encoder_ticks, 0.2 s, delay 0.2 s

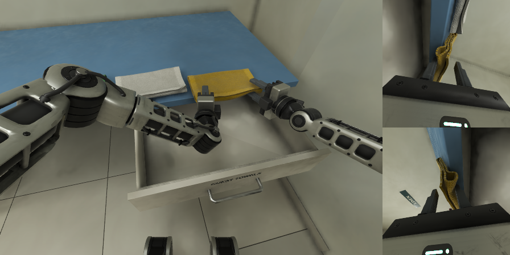R joints 37 49 -60 84 77 7 -104, 609 -219 822, 87 46 -17, -17 -4 -98, 41. L joints 76 -2 -124 78 -4 -80 37, 569 -47 821, 98 -4 -17, 17 3 98, 41. Torso joints 355. Base. Head 0 52. Camera 115 0 1221, 62 0 -79, 0 -100 0
2469,2610,1362,3002,2919,2126,864,41,2911,2026,638,2940,2003,1135,2463,41,355,0,0,2048,2049,2639

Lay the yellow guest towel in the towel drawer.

2465,2610,1364,3003,2918,2127,862,33,2908,2026,637,2941,2001,1133,2464,33,355,0,0,2048,2049,2639
